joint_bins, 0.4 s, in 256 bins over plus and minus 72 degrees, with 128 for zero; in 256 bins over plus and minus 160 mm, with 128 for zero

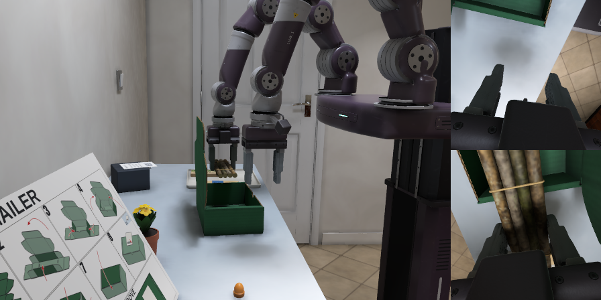R joints -7 34 39 87 -1 20 -82, 433 -147 116, 0 -1 -100, 100 0 0, 54. L joints -2 17 47 96 0 19 -88, 392 176 163, 1 0 -100, -100 0 -1, 58. Torso joints 855. Base. Camera 639 1087 413, -17 -97 -19, -99 17 1

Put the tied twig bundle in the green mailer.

106 136 123 118 128 135 150 135 128 128 128 128 128 128 128 159 128 128 128 128
